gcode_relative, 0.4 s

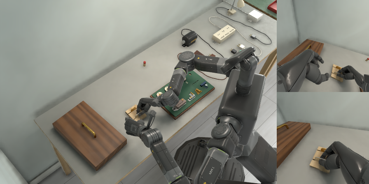R 511 129 39, 25 52 -82, 91 -42 1, 0, tips 15 40 125, 16 55 126, 6 43 74, -10 40 66, -22 39 60. L 479 263 184, 15 -69 -71, -98 -21 0, 24, tips 16 -20 124, 15 -74 125, 6 -43 74, -10 -40 66, -22 -39 60. Base. Camera 191 958 1406, 23 -56 -80, -91 -41 3

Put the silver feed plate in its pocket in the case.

T1 G91 G1 X0.6 Y-0.1 Z11.0
T1 M100 (thumb) 0.0 6.0 -2.6
T1 M100 (index) 1.0 -6.6 -2.2
T1 M100 (middle) -0.3 0.1 -4.0
T1 M100 (ring) 0.0 0.4 -4.0
T1 M100 (little) 1.1 0.0 -3.5
